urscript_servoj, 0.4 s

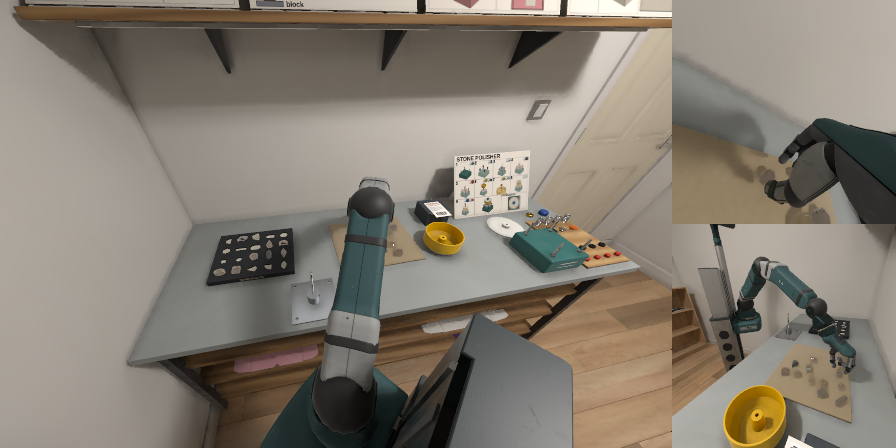R joints 63 47 73 23 1, 393 -630 810, 1 1 -100, 43 -90 0, 17, tips 15 25 124, 15 69 126, 6 43 74. Torso joints 480. Base. Head -51 39. Camera -6 105 1443, 49 -60 -63, -78 -63 0
servoj([1.1071, 0.8236, 1.2807, 0.3947, 0.0204])
rq_move(211)
set_thumb([0.015, 0.025, 0.124])
set_index([0.015, 0.069, 0.126])
set_middle([0.006, 0.043, 0.074])
set_torso([0.480])
set_base([0.000, 0.000, 0.0000])
set_head([-0.8914, 0.6805])

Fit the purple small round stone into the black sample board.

servoj([1.1084, 0.8333, 1.2854, 0.3755, 0.0195])
rq_move(214)
set_index([0.015, 0.066, 0.125])
set_middle([0.006, 0.043, 0.075])
set_head([-0.8897, 0.6809])
